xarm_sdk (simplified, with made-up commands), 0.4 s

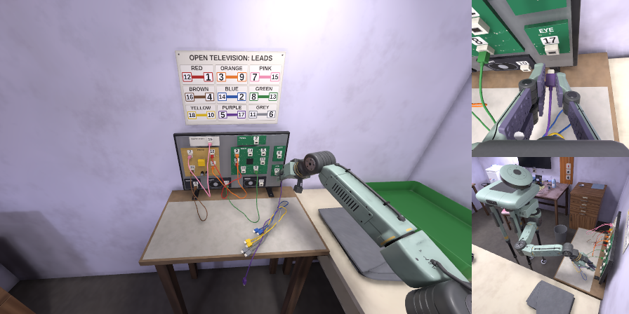R 842 -249 154, 70 18 -69, 3 -98 -22, 13. Base. Head -3 27. Camera 248 -5 566, 89 -5 -45, -5 -100 0
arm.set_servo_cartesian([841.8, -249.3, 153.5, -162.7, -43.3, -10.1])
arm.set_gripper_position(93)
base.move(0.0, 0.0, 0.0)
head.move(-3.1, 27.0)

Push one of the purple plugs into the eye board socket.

arm.set_servo_cartesian([848.4, -250.0, 154.1, -162.9, -43.6, -10.3])
arm.set_gripper_position(0)
